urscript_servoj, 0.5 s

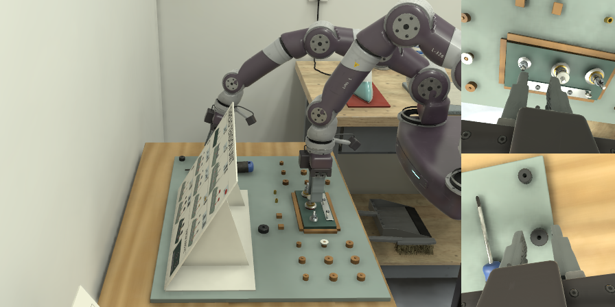R joints 12 56 18 53 8 33 -18, 657 -298 56, 34 1 -94, 1 -100 0, 34. L joints -24 17 32 101 0 29 25, 384 41 89, 1 0 -100, 1 -100 0, 26. Torso joints 699. Base. Camera 604 1219 781, -1 -90 -44, -100 1 0
servoj([0.2074, 0.9741, 0.3138, 0.9300, 0.1392, 0.5844, -0.3220]) # right
rq_move(163) # right
servoj([-0.4275, 0.2958, 0.5653, 1.7686, -0.0042, 0.5039, 0.4429]) # left
rq_move(184) # left
set_torso([0.699])
set_base([0.000, 0.000, 0.0000])

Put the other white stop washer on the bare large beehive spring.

servoj([-0.1462, 0.2547, 0.6479, 1.8755, -0.0171, 0.3546, 0.1650]) # left
set_base([0.000, 0.000, -0.0003])
